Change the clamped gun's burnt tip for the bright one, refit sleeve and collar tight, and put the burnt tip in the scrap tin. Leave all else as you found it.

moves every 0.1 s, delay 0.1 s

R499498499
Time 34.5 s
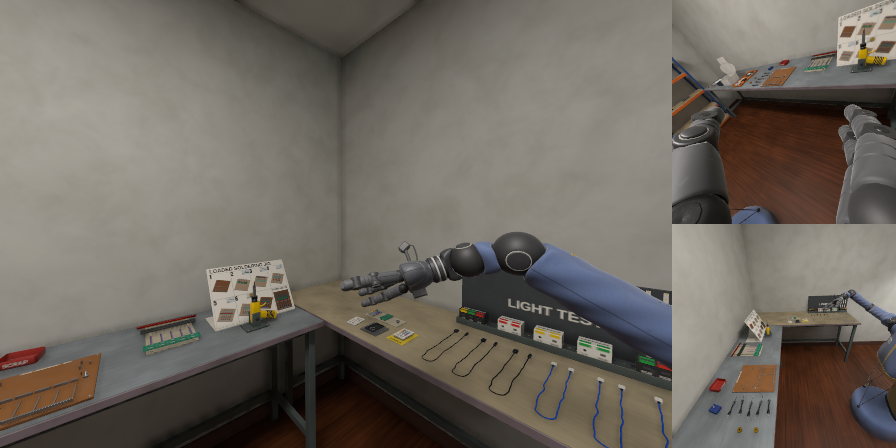C502 R518545402407533518532543584152t500408677i515590678m485590678e673571326 E478502

E502510
E508535
E515566
E520588
E520588
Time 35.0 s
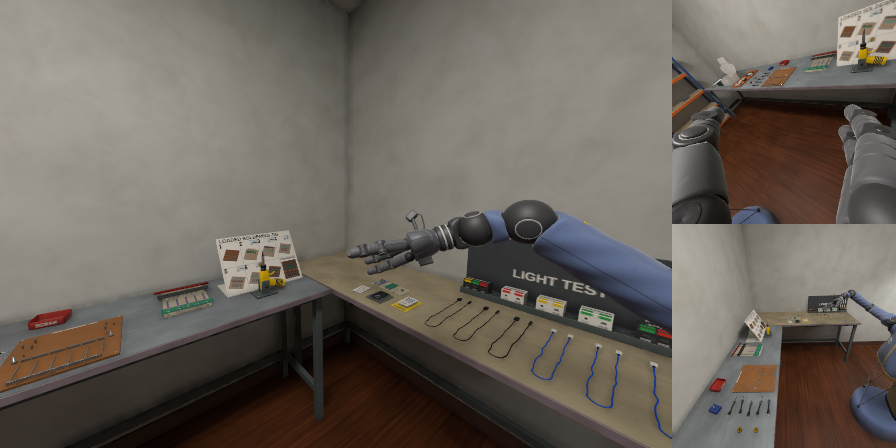C514 R526540401408533523536543583152t500408677i515590678m485590678e677566318 E481514

E515566
hold
hold
hold
hold
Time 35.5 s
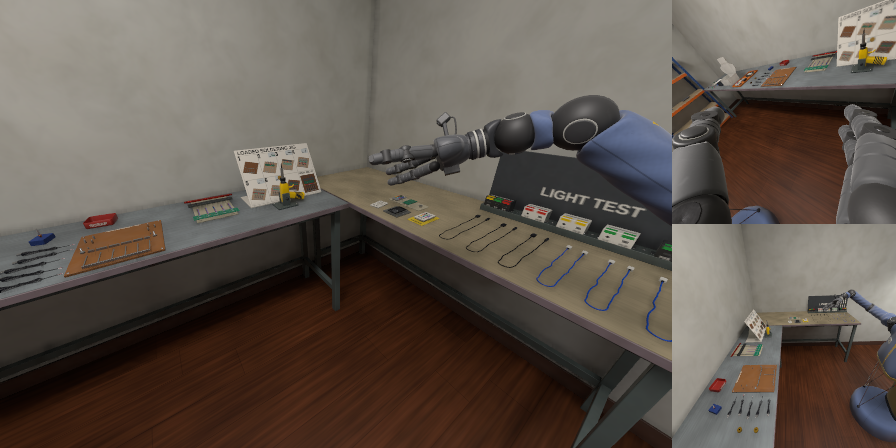C527 R535535400410533528540543581152t500408677i515590678m485590678e682561309 E484527

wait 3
B502501501
B508503503
B515506506
B523509509
B530513512
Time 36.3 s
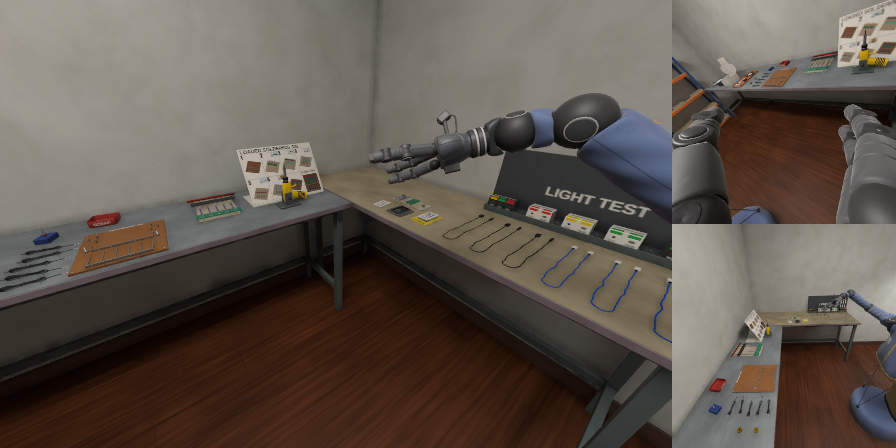C527 R535535401410533528540543581152t500408677i515590678m485590678e680561313 E484527

B537515514
B543518516
B549520519
B553522521
B557524523
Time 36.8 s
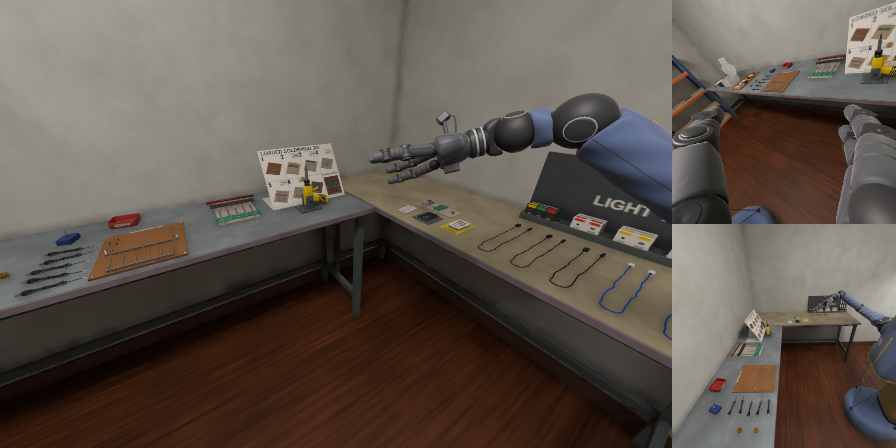C527 R535535400410533528540543581152t500408677i515590678m485590678e679561314 E484527

B561526524
B563527525
B566528526
B566528526
B565528526
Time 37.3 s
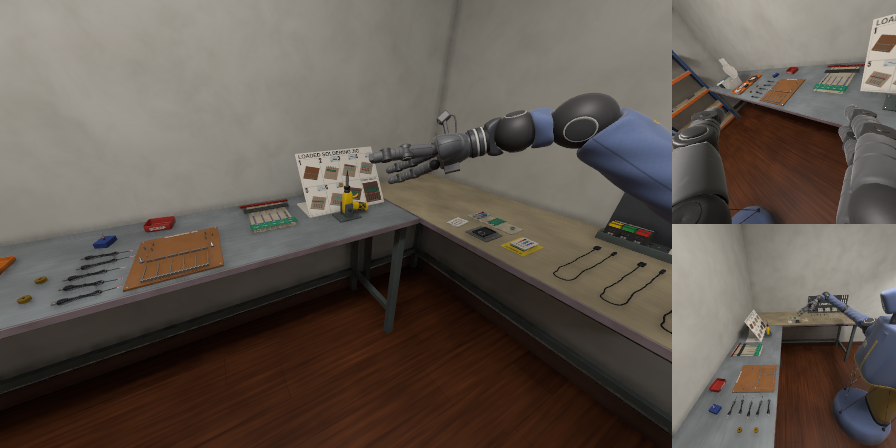C527 R535535400410533528540543581152t500408677i515590678m485590678e678561314 E484527

R500498497 B564528526
B563527525
B561526524
B557524522
B552522521
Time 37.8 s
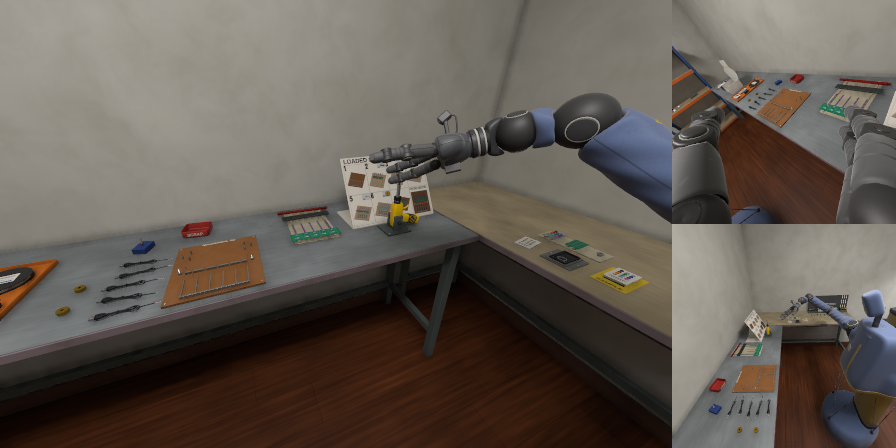C527 R535536400410533527540543581152t500408677i515590678m485590678e680561312 E484527

B548520519
B540517516
B534514514
B528512511
B521509508
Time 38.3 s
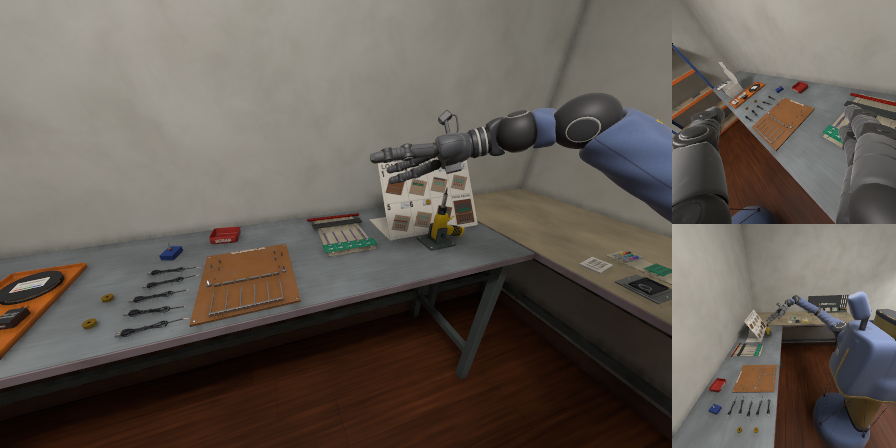C527 R535535400410533528540543581152t500408677i515590678m485590678e681561310 E484527

B514506505
hold
hold
hold
hold
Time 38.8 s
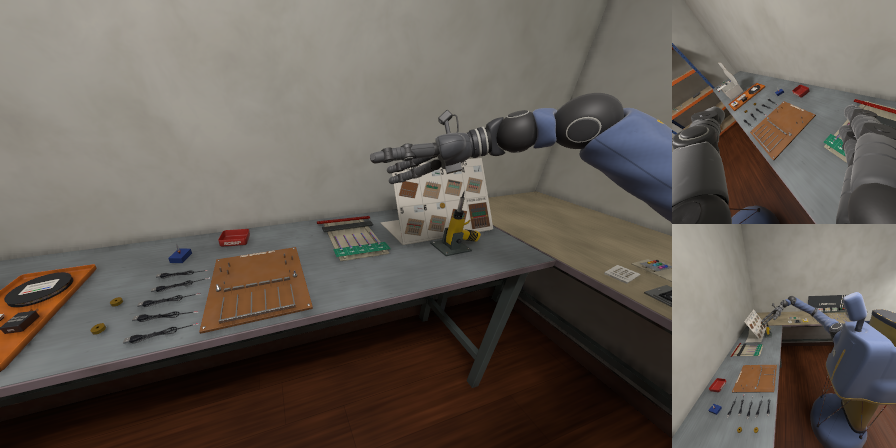C527 R535535400410533528540543581152t500408677i515590678m485590678e682561309 E484527

hold
hold
hold
hold
hold
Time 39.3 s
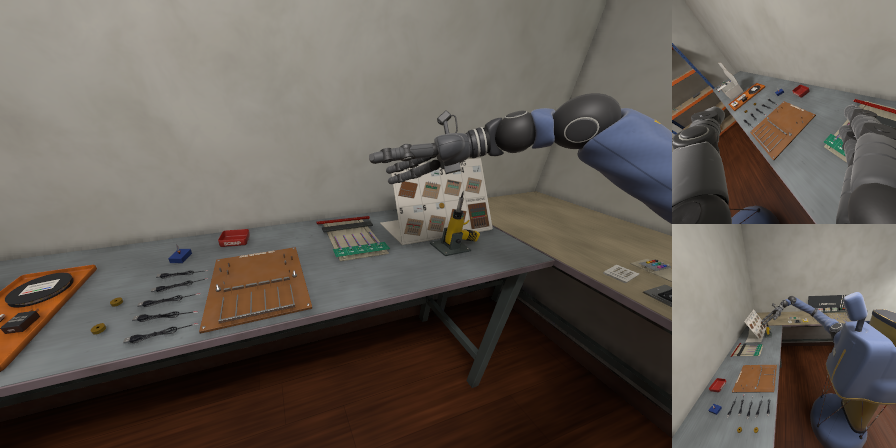C527 R535535400410533528540543581152t500408677i515590678m485590678e682561309 E484527

R499495499e502495496
R499489499e502490496
R499483499e502484496
R499479498e502481496
R499475498e501479498
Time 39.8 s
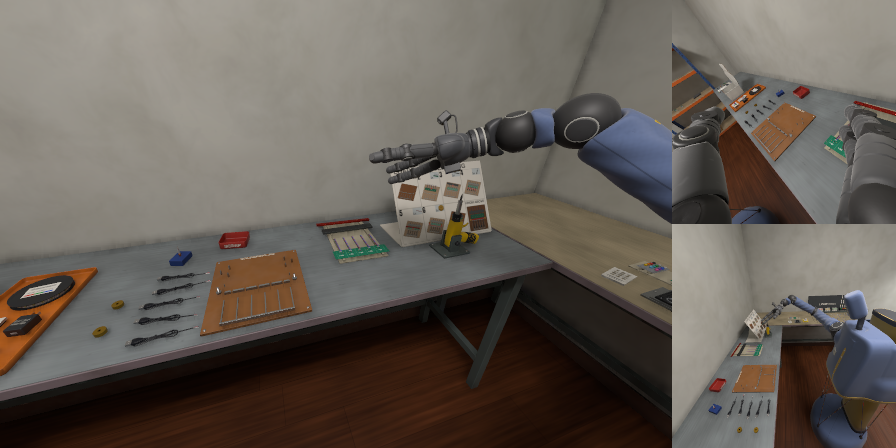C527 R535535400410533528540543581152t500408677i515590678m485590678e682560309 E484527

R499471499e501477499
R499475499e501479498
R499481499e501482496
R499481498e502481496
R499475498e502477496
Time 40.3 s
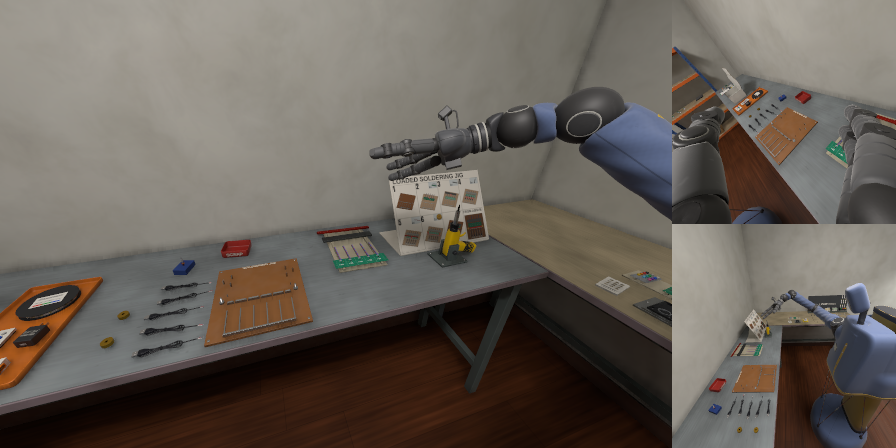C527 R535534400410533528540543581152t500408677i515590678m485590678e681560310 E484527

R499474498e502475496
R499475499e502475495
R499476499e503475495
R499476499e502476495
R499475498e502476496
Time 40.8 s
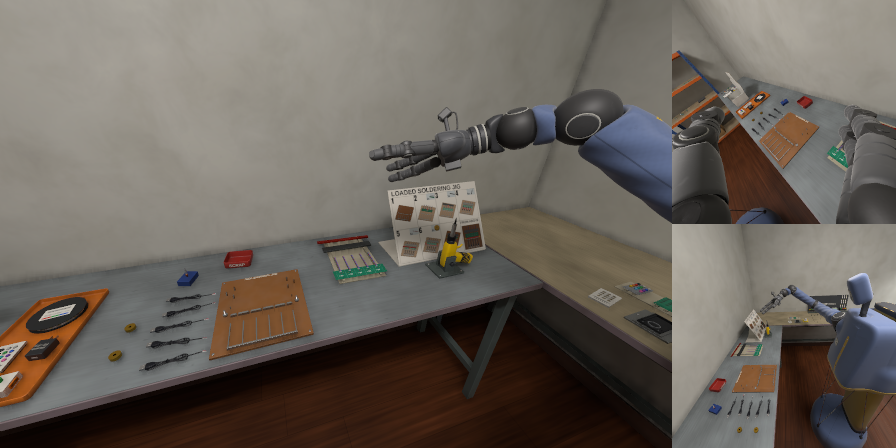C527 R535534400410533528540543581152t500408677i515590678m485590678e681560310 E484527

R499475498e502475495
R499474498e502475496
R499475499e502475495
R499475499e502475495
R499476499e503475495
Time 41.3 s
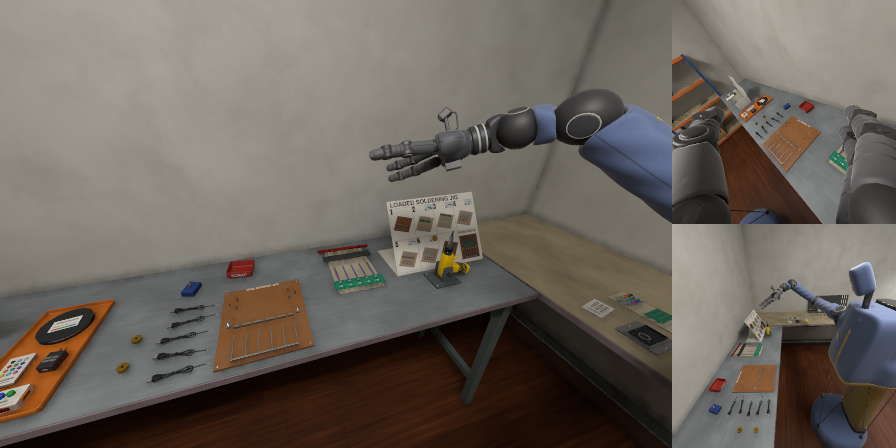C527 R535534400410533528540543581152t500408677i515590678m485590678e681560310 E484527

R499475498e502475496
R498475498e502476496
R498474498e502475496
R499477498e503475494
R499481499e504475491
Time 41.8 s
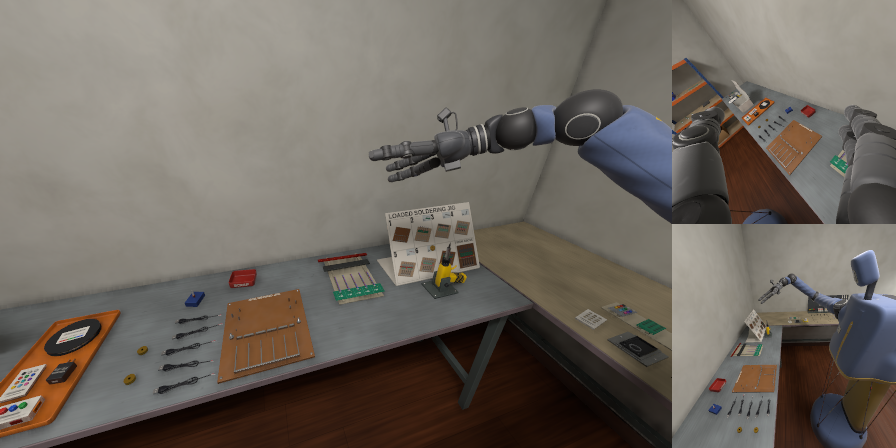C527 R535534400410533528540543581152t500408677i515590678m485590678e681560310 E484527

R499487499e504481492
R499492498e502491493
hold
hold
hold
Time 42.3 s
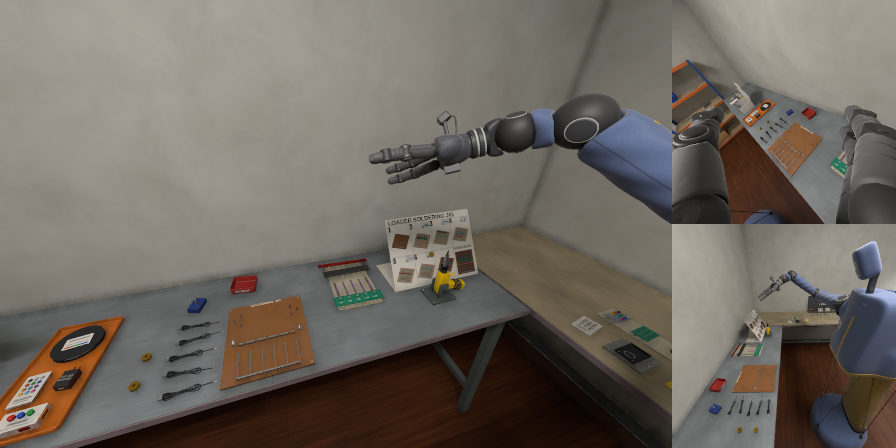C527 R535535400410533528540543581152t500408677i515590678m485590678e681561309 E484527

R501500499500501499500t500508500i500492500m500492500
R504503499500503498500t500512500i500488500m500488500
R508507499499506497500t500511500i500489500m500489500
R512512499498508496500t500509499i500490499m500490499
R517517501497511495500t500506499i500489499m500489499
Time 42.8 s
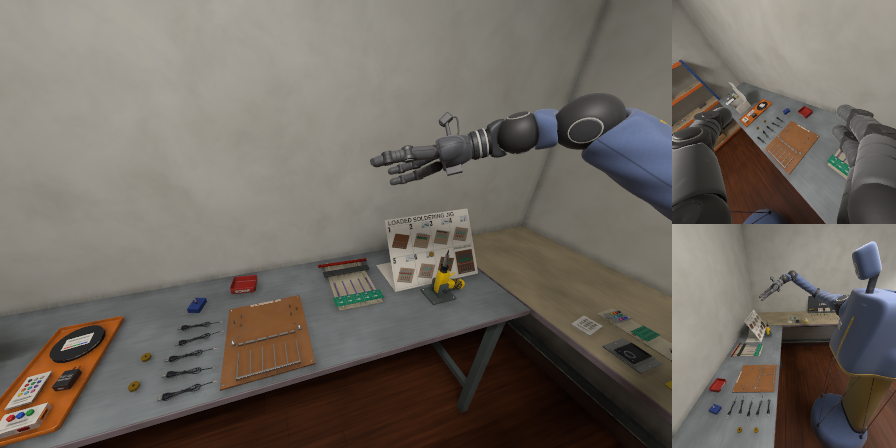C527 R537538400412536532546543578134t500421677i515577679m485577679e683559305 E484527

R522521502497513493500t500506500i500489500m500489500
R524523502497515492500t500506500i500488500m500488500
R525524502497516492500t500507500i500488500m500488500
R524525502497516492500t500508500i500488500m500488500
R525525503497517491500t500509500i500488500m500488500
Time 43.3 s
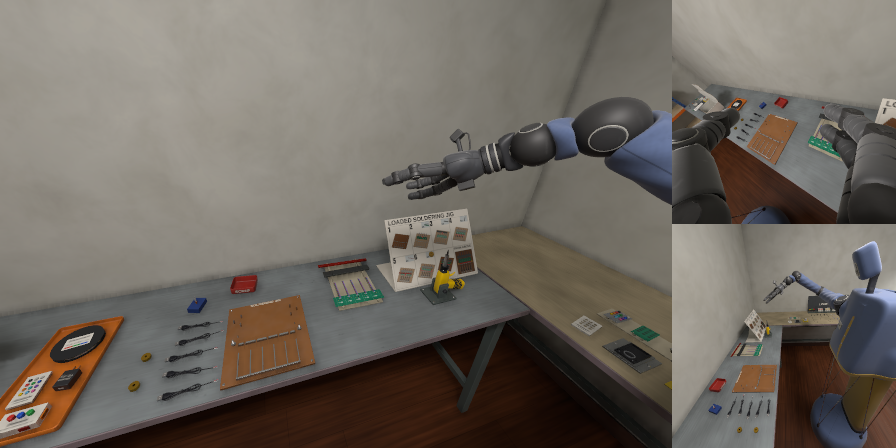C527 R550551403428547550568540561105t500431677i515559678m485559678e687555295 E484527

R525525503496517491500t500509500i500488500m500488500
R525525503496517491500t500509500i500488500m500488500
R525525503496517491500t500509500i500488500m500488500
R525525503497517491500t500510500i500488500m500488500
R524525503497516491500t500510500i500495500m500495500
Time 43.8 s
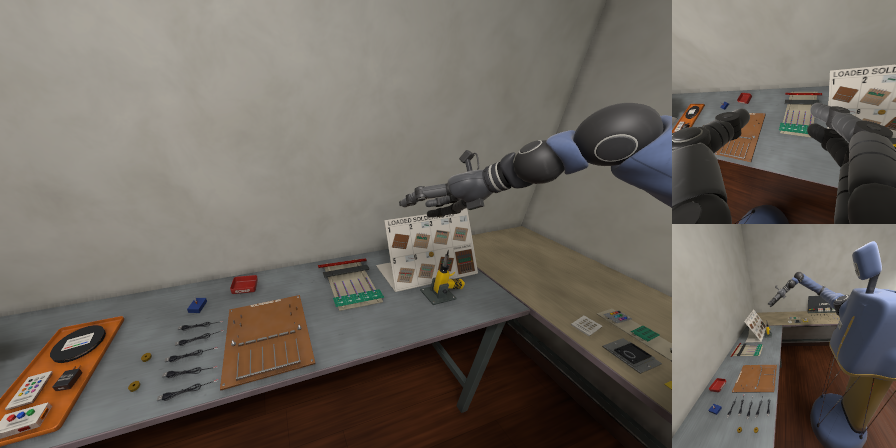C527 R565565405453560565588532535073t500445677i515541678m485541678e687555296 E484527

R524526504496516491500t500512500i500495500m500495500
R524526504496517491500t500512500
R522524504496516491500t500507500i500499500m500499500
R515516502497511494500t500509498i500491498m500491498e493504517
R506507500499506496500t500503500i500499500m500499500e498497506
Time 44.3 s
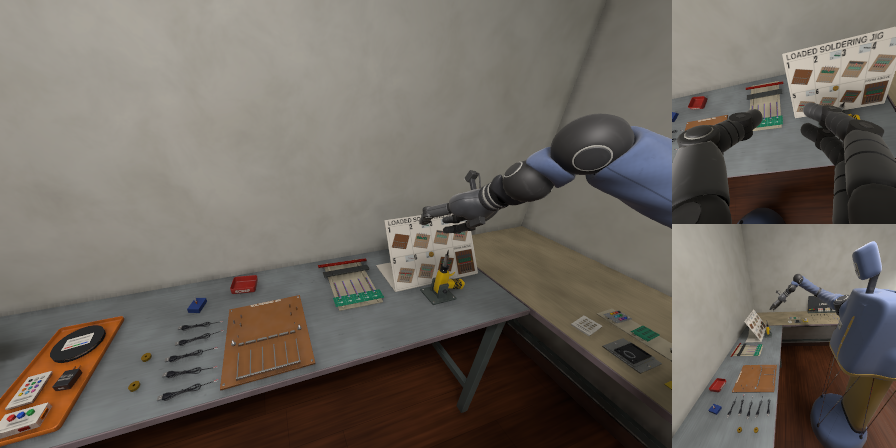C527 R578579408480569570598520508051t500461677i515534678m485534678e683560306 E484527

R503502498499504498500t500508499i500495499m500495499
R502502499499503498500t500501501i500503501m500503501
R502502500499503498500
R502502500
R502502500500502499500t500499500
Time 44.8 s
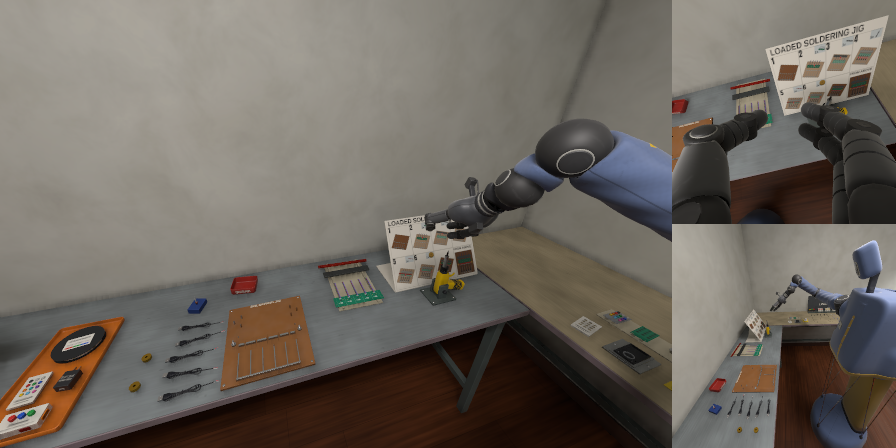C527 R581582408487570570599517501044t500466677i515533678m485533678e682559308 E484527

R503503499500503498500
R503502499499503498500
R503501499499503498500
R503503499
R503503499500503499500
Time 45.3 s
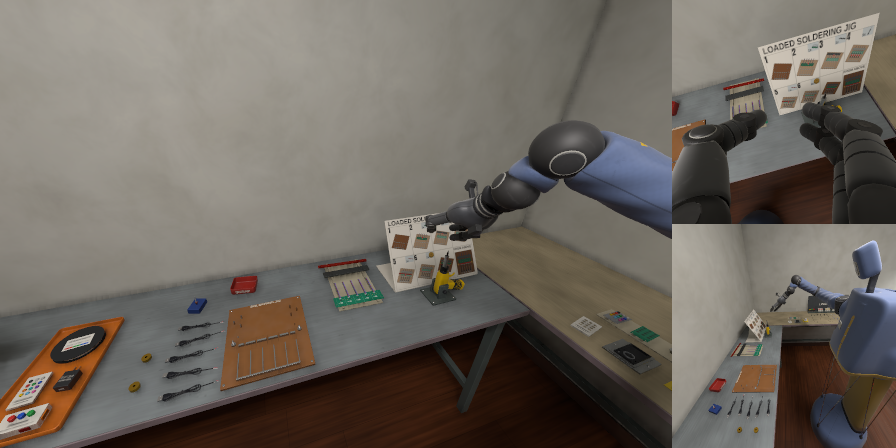C527 R583584409491571570599515497045t500465677i515533678m485533678e682555308 E484527

R504503499500503499500
R503502499499503498500e501490495
R503502499499503498500e502483493
R503502500499503498500e502480493
R505503500499504498500e502480493
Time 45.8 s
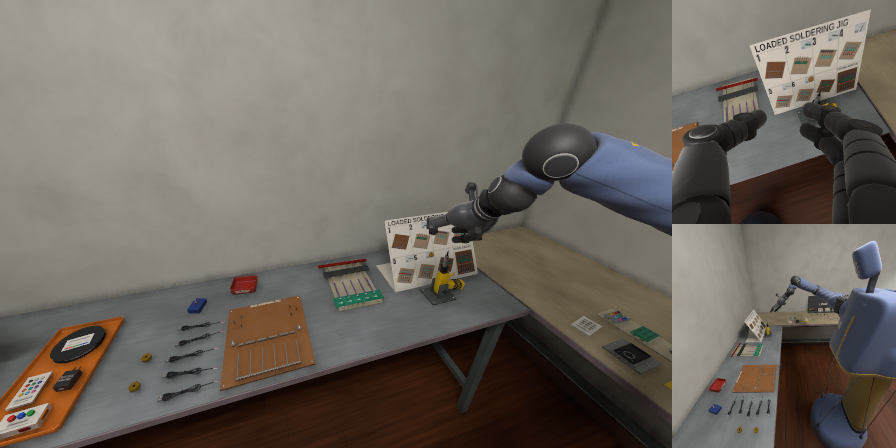C527 R584586409495572570599513493045t500465677i515533678m485533678e682550308 E484527

R507504500499504498500e501480493
R508505500499505498500e501479493
R508505500499505498500e500482495
R509506500499505497500e500481495
R509505499499505497500e500483496
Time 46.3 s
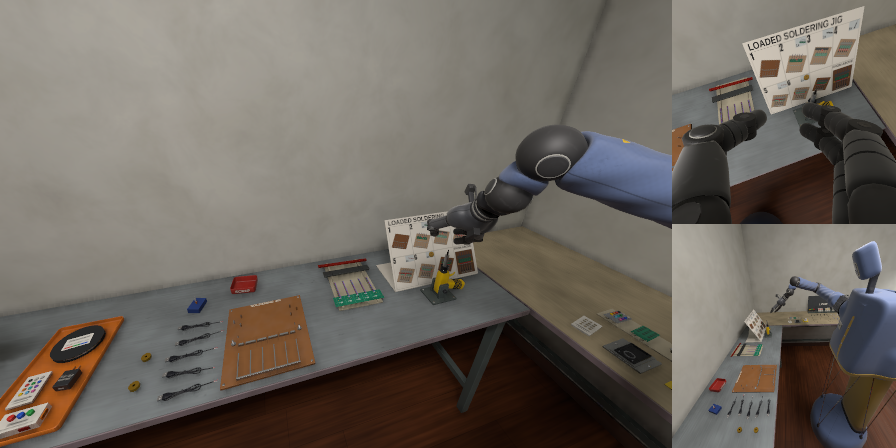C527 R586588410499572569599511489045t500465677i515533678m485533678e681543308 E484527

R508505499499505497500e499485498
R506504499499504498500e499488498
R504504499499503498500e499492499
R508507502498505498500e497490502
R514515506496509496500e492478508
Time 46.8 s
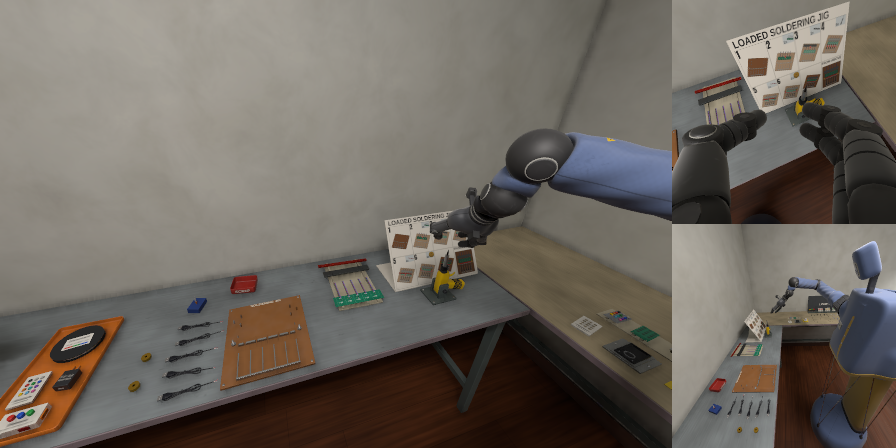C527 R590591410507574567598508482045t500465677i515533678m485533678e679535309 E484527

R518519511493510496500e488474512
R518518515490508498500e487480513
R515516519487506500500
R512514522485503503500
R510512526483501505500
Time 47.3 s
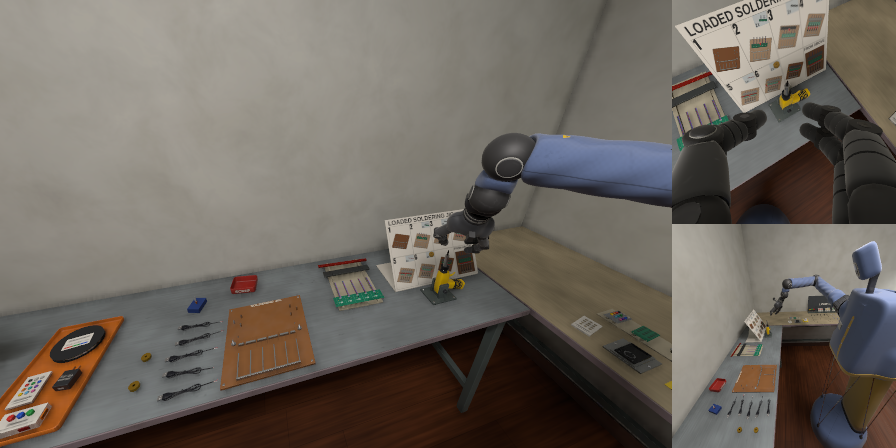C527 R599601418517583552595500468045t500465677i515533678m485533678e673524316 E484527

R509511527483500506500
R508510528483500505500
R508511527483500505500
R508510527484500505500e474487529
R509511526484500505500
